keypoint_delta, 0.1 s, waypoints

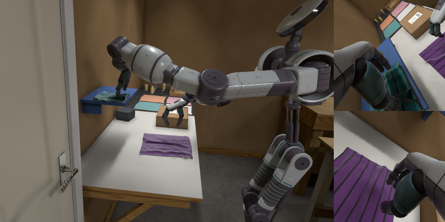R 77 543 1387, 0 100 -1, -100 0 8, 46, tips 21 25 153, 30 91 154, 6 91 154. L -219 298 1201, -20 98 4, -10 2 -100, 81, tips 22 -8 153, 30 -108 155, 6 -111 154. Base. Camera 1509, 2 32 95, 100 -7 0

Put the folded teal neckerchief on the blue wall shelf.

R499501501497499499506500499t500500500i500500500m500500500 L500500494502500505500500497t500497500i500503500m500502500 B500501500
